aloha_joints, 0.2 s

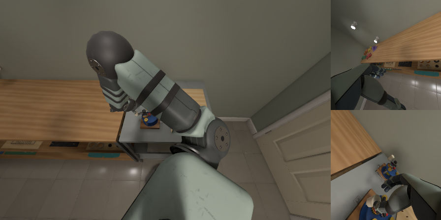R joints 129 -7 4 115 31 4 61, 480 -272 163, 0 1 -100, 57 -82 -1, 34, tips 13 16 105, 20 62 105, 6 62 105, -8 34 55. L joints 151 49 52 105 67 -10 -37, 509 280 422, 0 0 -100, -100 0 0, 81, tips 13 10 103, 18 -89 104, 3 -89 105, -11 -90 102. Torso joints 811. Base. Head -54 55. Camera 92 -53 734, 34 -47 -82, -81 -59 0
[2.628, 0.851, 0.913, 1.839, 1.175, -0.169, -0.638, 1.00, 0.013, 0.010, 0.103, 0.018, -0.089, 0.104, 0.003, -0.089, 0.105, -0.011, -0.090, 0.102, 2.259, -0.120, 0.069, 2.012, 0.534, 0.067, 1.062, 0.42, 0.013, 0.016, 0.105, 0.020, 0.062, 0.105, 0.006, 0.062, 0.105, -0.008, 0.034, 0.055, 0.811, 0.000, 0.000, 0.000, -0.945, 0.961]

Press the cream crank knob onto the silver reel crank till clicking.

[2.630, 0.849, 0.914, 1.838, 1.177, -0.172, -0.638, 1.00, 0.013, 0.010, 0.103, 0.018, -0.089, 0.104, 0.003, -0.089, 0.105, -0.011, -0.090, 0.102, 2.272, -0.134, 0.074, 2.028, 0.548, 0.066, 1.075, 0.21, 0.013, 0.026, 0.105, 0.020, 0.062, 0.105, 0.006, 0.063, 0.105, -0.008, 0.034, 0.055, 0.811, 0.000, 0.000, 0.000, -0.944, 0.961]
